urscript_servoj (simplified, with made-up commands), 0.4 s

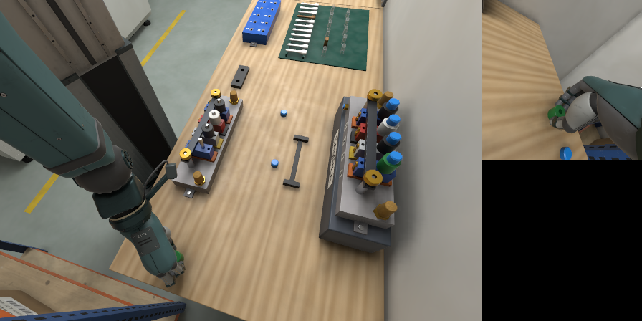R joints 23 80 100 -38 0, 518 -176 26, 0 0 -100, 92 -39 1, 21, tips 15 28 124, 21 64 125, 4 64 125. Torso joints 884. Base. Camera 679 -115 524, -37 34 -86, 73 68 -5
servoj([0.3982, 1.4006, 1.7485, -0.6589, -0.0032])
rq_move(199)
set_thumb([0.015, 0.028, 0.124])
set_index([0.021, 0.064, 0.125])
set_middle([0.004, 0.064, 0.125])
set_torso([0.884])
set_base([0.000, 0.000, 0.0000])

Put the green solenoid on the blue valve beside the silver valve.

servoj([0.3816, 1.3557, 1.8186, -0.6843, 0.0031])
rq_move(240)
set_thumb([0.016, 0.038, 0.122])
set_index([0.021, 0.058, 0.123])
set_middle([0.004, 0.061, 0.124])
set_base([0.000, 0.000, 0.0002])
